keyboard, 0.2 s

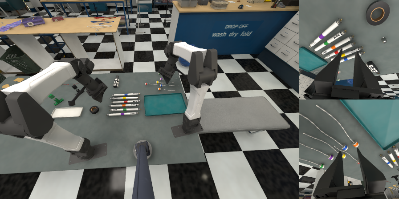R 141 536 541, -25 97 0, -46 -12 -88, 36. L -315 509 353, 24 96 11, -69 9 72, 31. Camera 1454, 0 82 57, 100 0 0

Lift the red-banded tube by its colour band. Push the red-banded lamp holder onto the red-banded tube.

R> a29 f3 w14 i1 q6 j2 L> d27 f5 w15 i2 e7 l1
